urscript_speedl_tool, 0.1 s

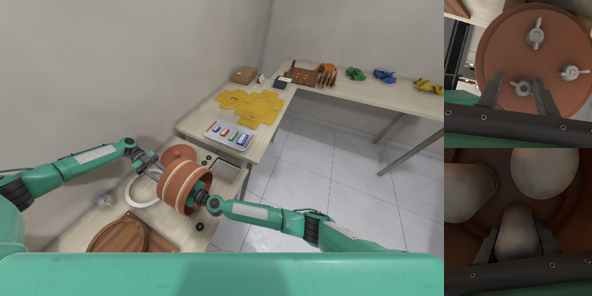R -203 600 331, -86 -1 51, -47 41 -78, 49. L -284 605 366, 76 43 -48, 49 9 87, 45. Base. Head 0 48. Camera 768, 0 75 67, 100 0 0

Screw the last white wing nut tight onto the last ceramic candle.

speedl(in_tool([0.000, 0.000, 0.000, 0.00, 0.00, 0.00]), a=5) # right
rq_move(165) # right
speedl(in_tool([-0.061, -0.008, -0.030, 0.00, 0.00, 0.00]), a=5) # left
rq_move(149) # left
set_base([0.000, 0.000, 0.00])
set_head([0.00, 0.00])
